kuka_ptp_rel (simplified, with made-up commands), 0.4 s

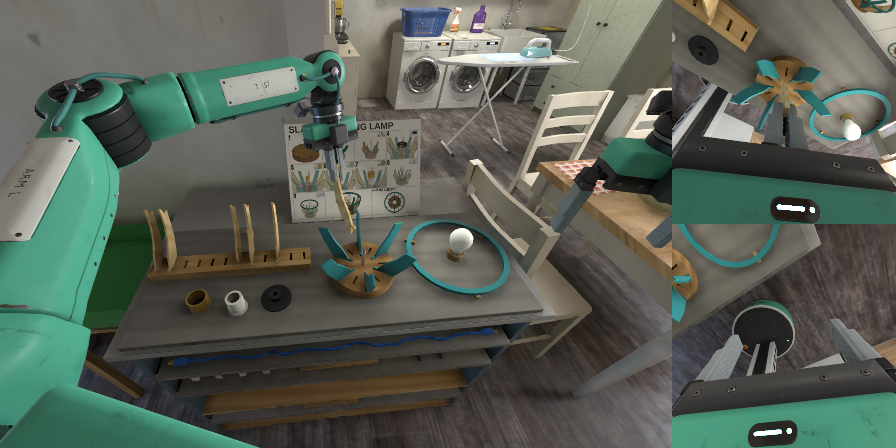R joints 122 56 -101 112 -68 98 -124, 499 -281 337, 0 0 -100, 0 -100 0, 110. L joints 103 30 -99 74 -63 92 -89, 666 150 257, -19 -19 -96, 74 -68 -1, 5. Torso joints 666. Base. Head 14 42. Camera 137 18 603, 72 18 -67, 24 -97 0

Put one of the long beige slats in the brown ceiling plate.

R: PTP_REL {A1 -0.01, A2 0.13, A3 -0.01, A4 0.11, A5 -0.04, A6 -0.03, A7 -0.01}
L: PTP_REL {A1 -3.22, A2 0.01, A3 -1.23, A4 1.21, A5 -2.08, A6 -4.16, A7 1.05}
L: GRIP(0.3)
